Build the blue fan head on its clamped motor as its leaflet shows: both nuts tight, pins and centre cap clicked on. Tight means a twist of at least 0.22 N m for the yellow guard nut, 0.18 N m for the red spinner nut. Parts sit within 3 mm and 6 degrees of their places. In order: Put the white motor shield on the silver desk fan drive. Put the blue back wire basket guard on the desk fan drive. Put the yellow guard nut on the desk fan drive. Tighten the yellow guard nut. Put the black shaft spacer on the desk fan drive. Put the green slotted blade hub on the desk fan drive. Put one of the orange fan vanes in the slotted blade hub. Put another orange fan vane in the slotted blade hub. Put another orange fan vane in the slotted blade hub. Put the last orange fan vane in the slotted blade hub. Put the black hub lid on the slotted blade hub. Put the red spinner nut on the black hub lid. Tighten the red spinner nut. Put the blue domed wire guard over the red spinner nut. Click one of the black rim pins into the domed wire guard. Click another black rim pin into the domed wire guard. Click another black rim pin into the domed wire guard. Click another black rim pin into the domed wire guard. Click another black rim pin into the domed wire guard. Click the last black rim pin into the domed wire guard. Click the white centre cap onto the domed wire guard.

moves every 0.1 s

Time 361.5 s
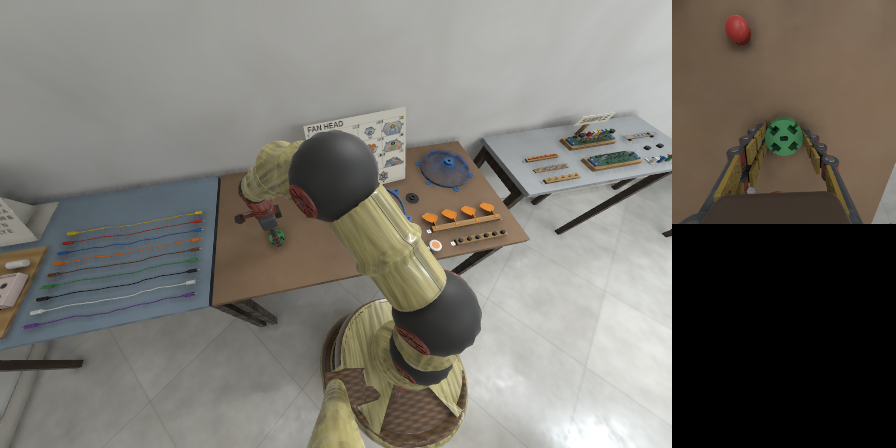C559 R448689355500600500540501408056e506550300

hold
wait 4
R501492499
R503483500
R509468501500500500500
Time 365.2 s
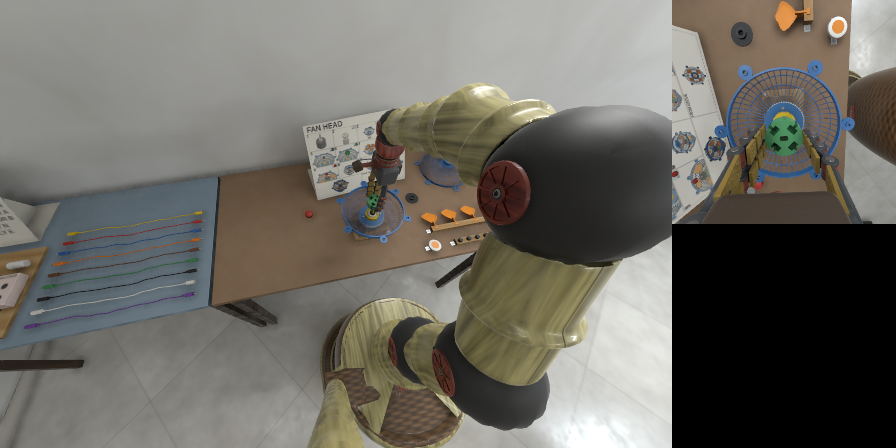C559 R540652370500600500518500402056e548530279

R501503499
R501504499
R501505499
R501505499
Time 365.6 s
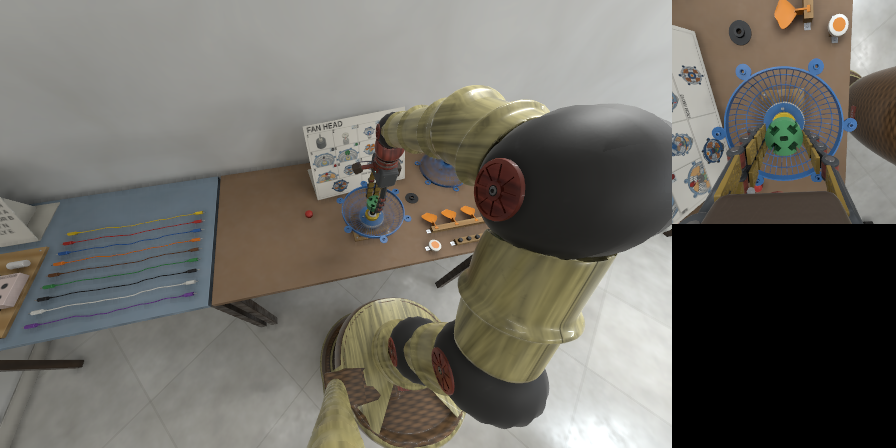C559 R540654370500600500518500402056e548530280

R501505499
R501505499
R501504499
R501504499
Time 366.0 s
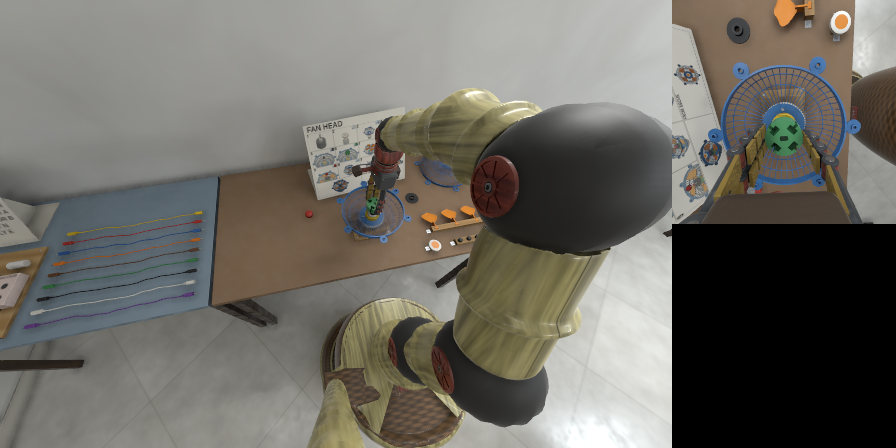C559 R540656370500600500518500402056e548531281

R501504499
R501505499
R501505500
R501505500
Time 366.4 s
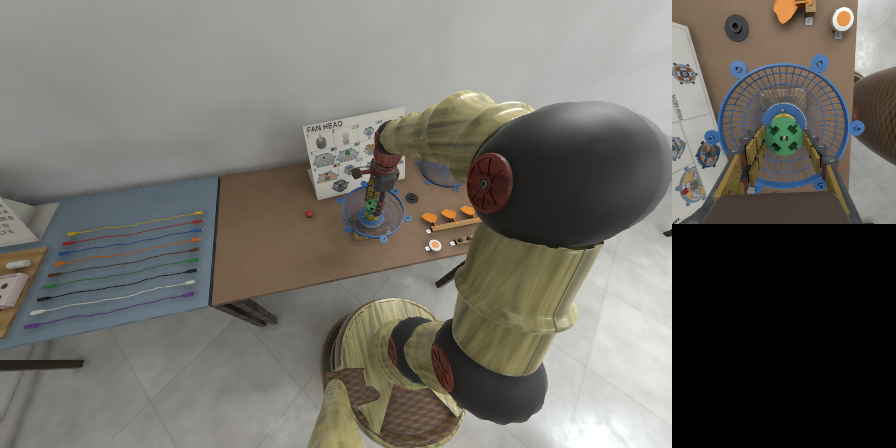C559 R539659370500600500518500402056e548531283

R502504499
R502504499
R502504499
R502505499
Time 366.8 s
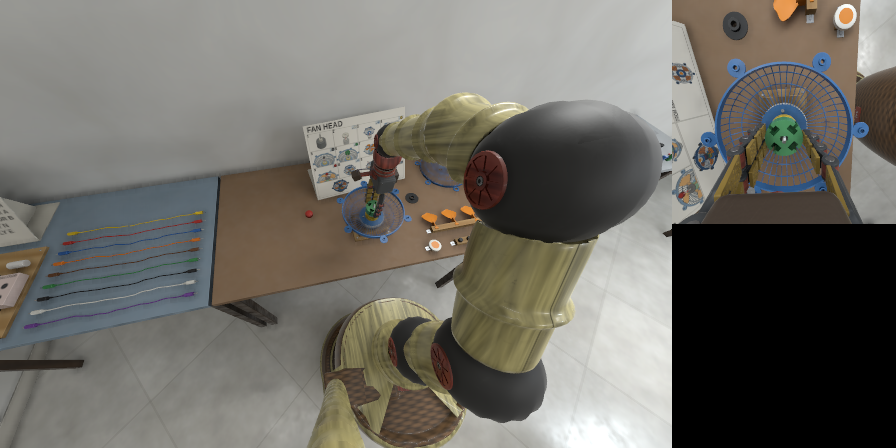C559 R540661370500600500518500402056e548532284

R502505499
R502505499
R502505499
R502503499
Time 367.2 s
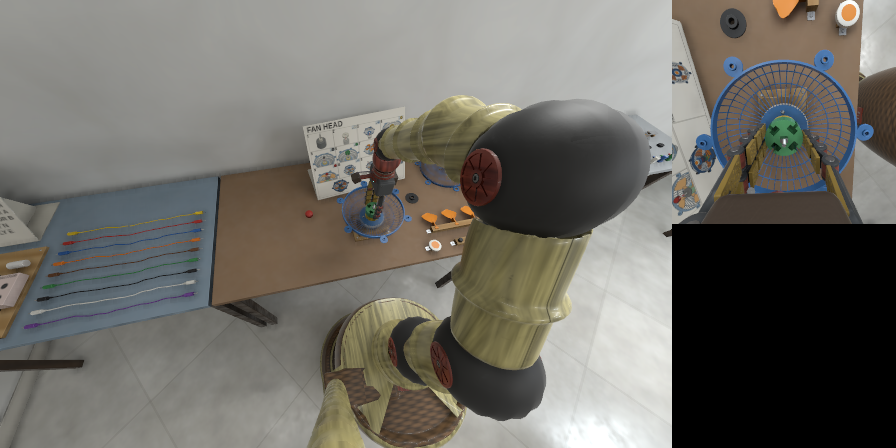C559 R540663370500600500518500402056e548532285

hold
R501498499
hold
hold
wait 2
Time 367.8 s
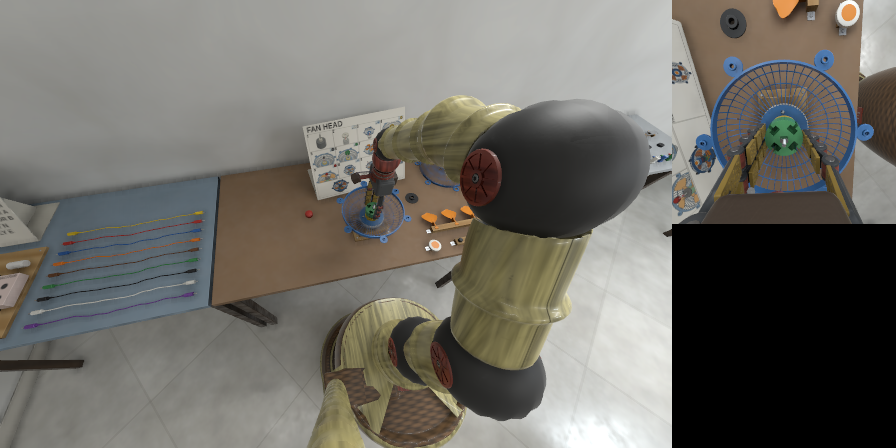C559 R540663370500600500518500402056e548532285

hold
R502499499500500500512
hold
hold
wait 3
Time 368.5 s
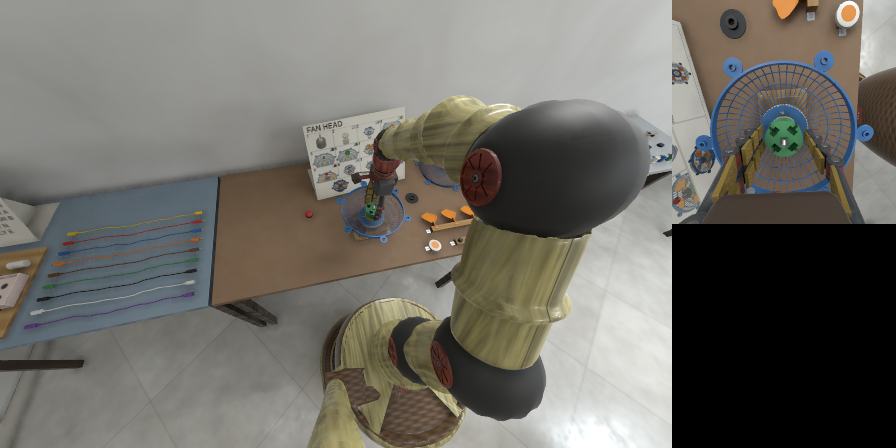C559 R540663370500600500518500402068e547532285

hold
hold
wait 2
R501492500
R501484500
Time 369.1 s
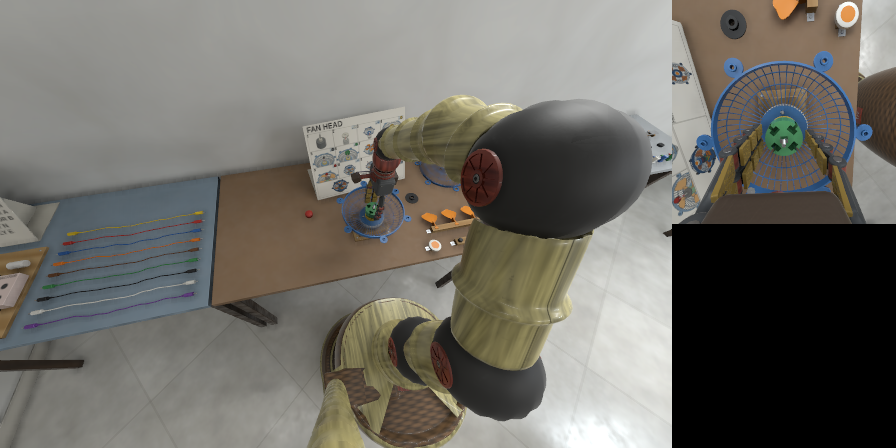C559 R540662370500600500518500402068e547532285

R501473499
R503466499501499500503
R513465500501496501500
R526471502500491502500
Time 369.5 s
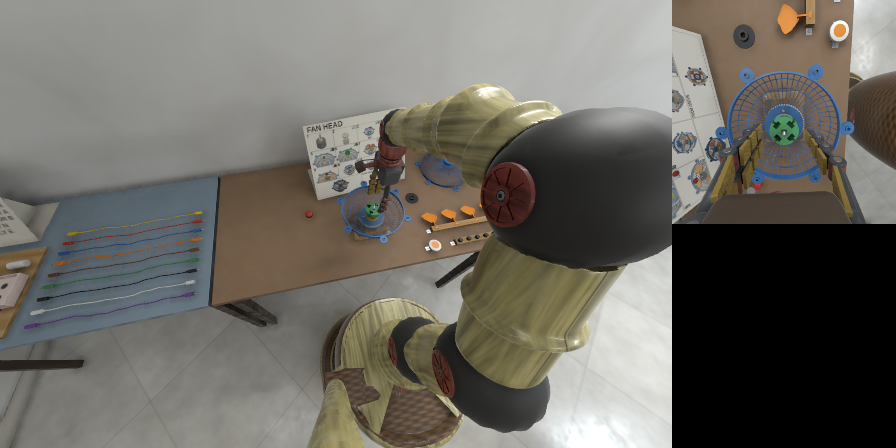C559 R543650370499600501522501402068e549530279

R545480504500484502500
R560488507501477502500
R568497506503472503500
R570506506503469503500
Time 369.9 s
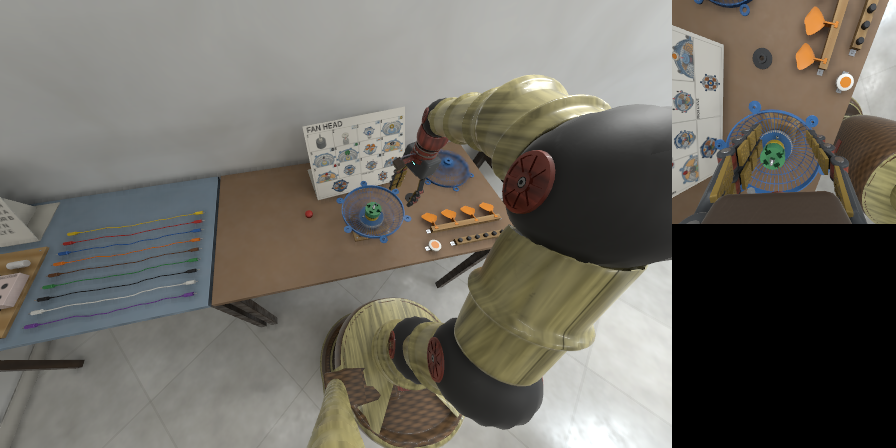C559 R565646372494600502552505415071e553529278

R569515506504467503500
R567524506504467502500
R562534506505468501500
R555542505505471501500
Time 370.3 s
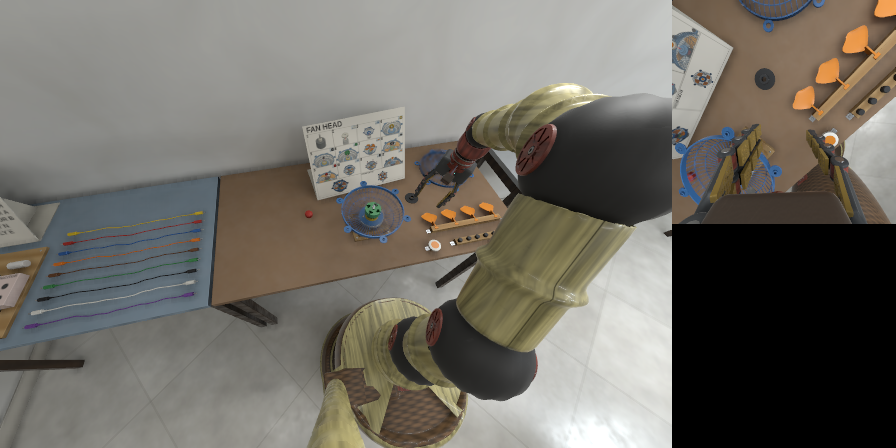C559 R591657375488599504583512446071e562533288

R542549503505476501500
R529549501504481500500
R515543500503489499500
R507532500
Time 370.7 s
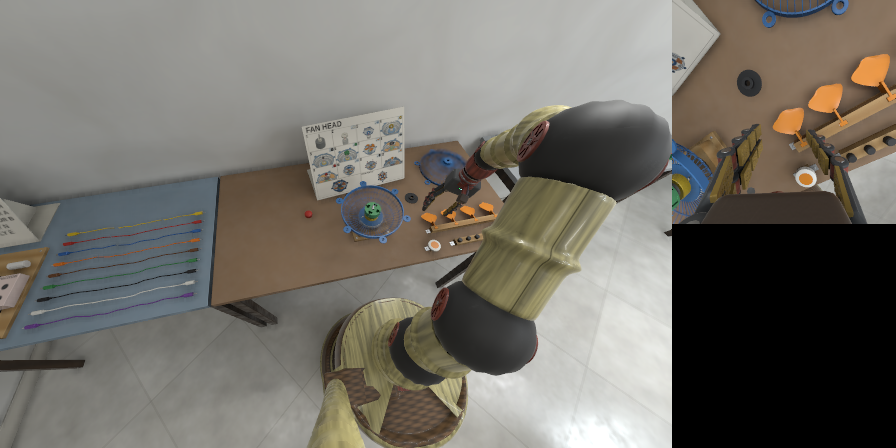C559 R601675376485599505593516467071e572541299

R501523499
R500516499
R499511498
R499506499
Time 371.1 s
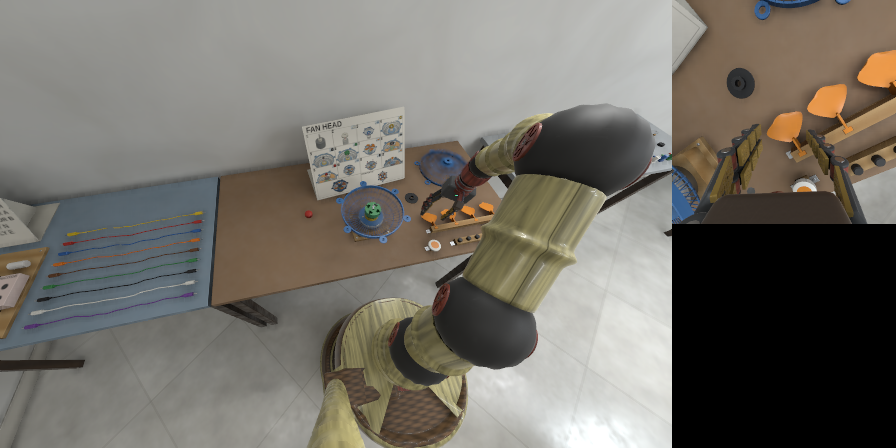C559 R602682376485599505593516467071e574544303

R499502499
hold
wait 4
R498498498
hold
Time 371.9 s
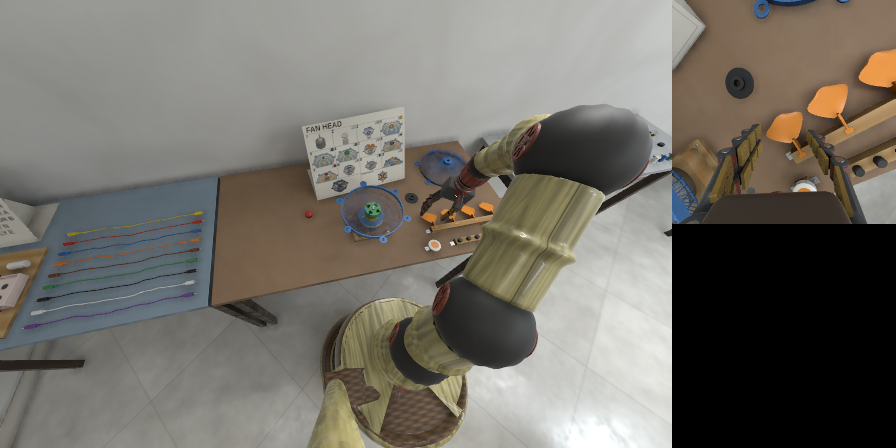C559 R602682376486599505593515467071e574544303

R498498499
hold
hold
hold
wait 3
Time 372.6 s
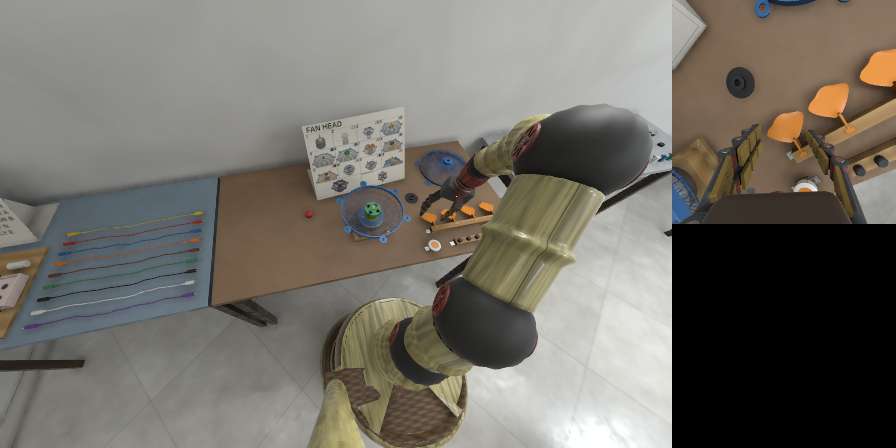C559 R601682376486599505593515467071e574544303

R498502498
R497506497
R497511496
R498512497
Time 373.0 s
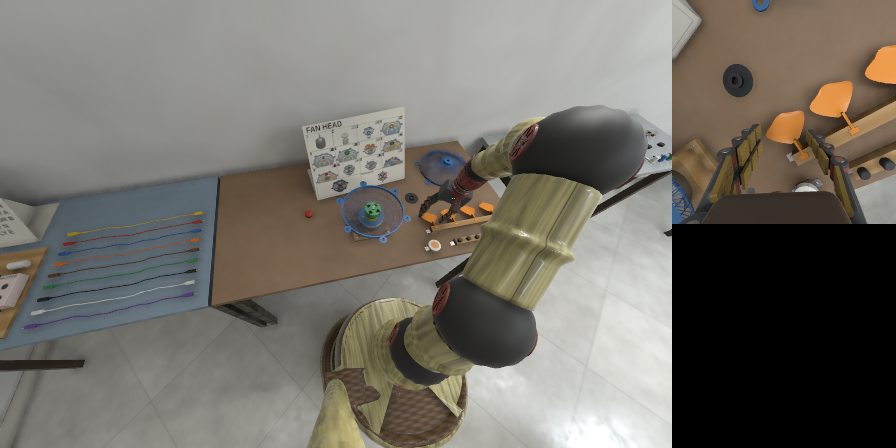C559 R601685375486599505593515467071e575545304

R498512498
R499509499
R499506499
hold
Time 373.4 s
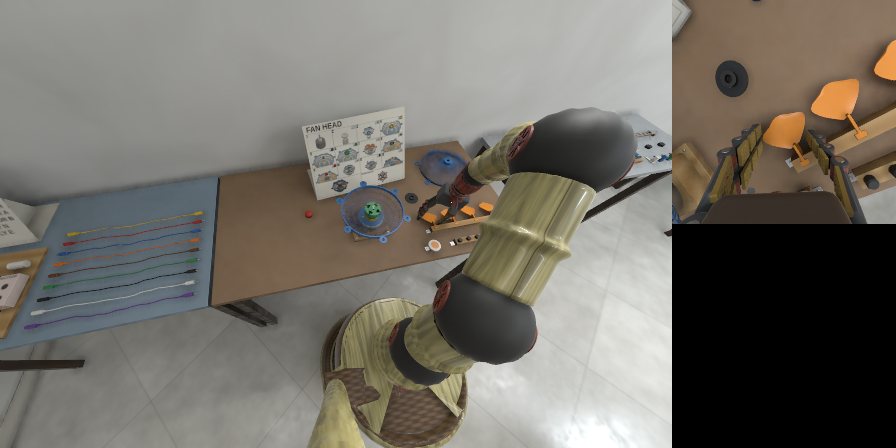C559 R601690375486599505593515467072e576547306

R499500499
hold
hold
R499500499500500500460
R499500499500500500460
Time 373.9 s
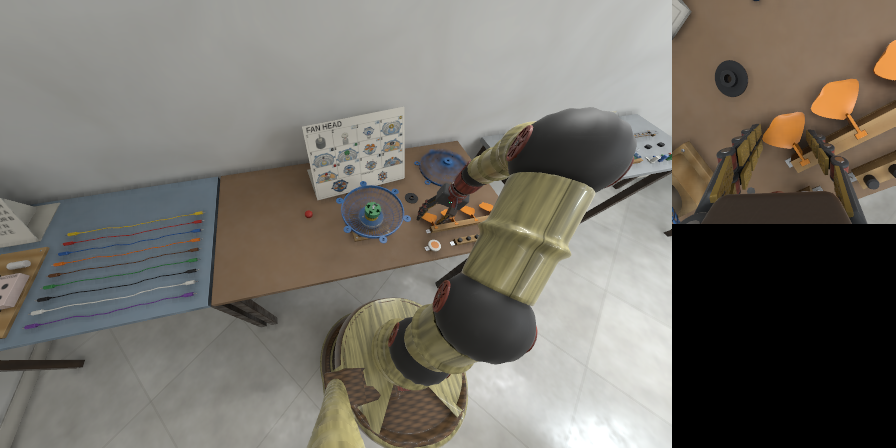C559 R601690375486599505593515467071e576547306

R499500499500500500460
hold
R499499499500500501460
R498500499500500501460
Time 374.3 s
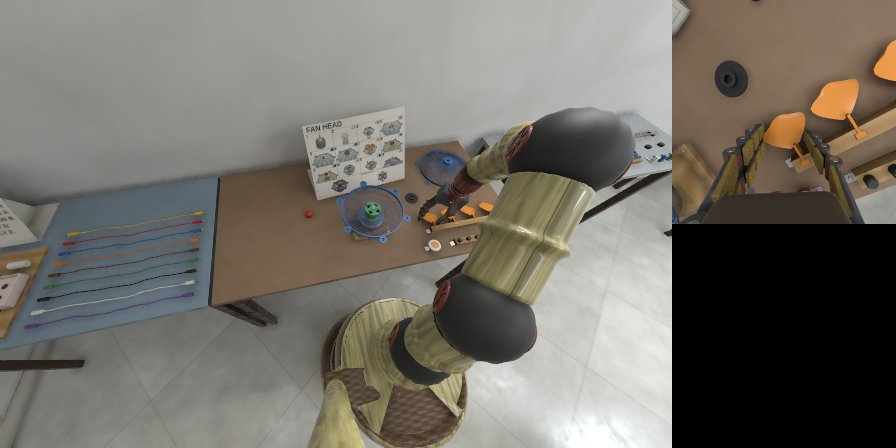C559 R601690375486599505593515466063e576547306

R499500498501500501490
R499500498501500500490
R499500498500500500490
hold
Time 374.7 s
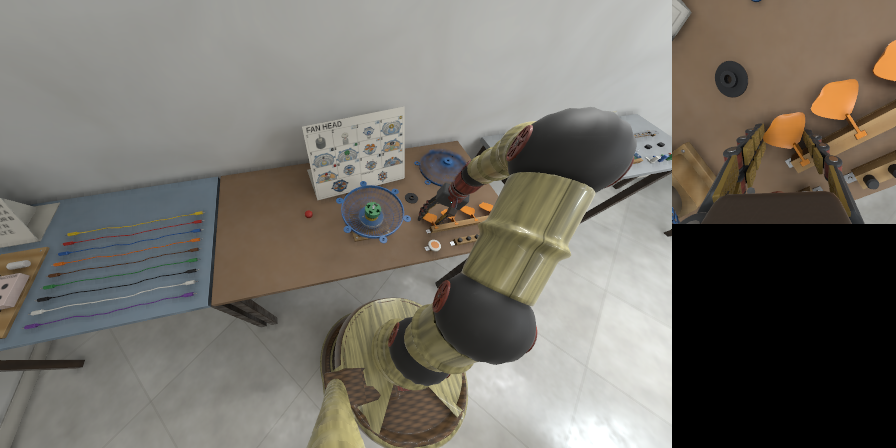C559 R601690375486599505593515466061e576547306

R499499498501500501500
R499496498504500502500
R499495498505500502500
hold
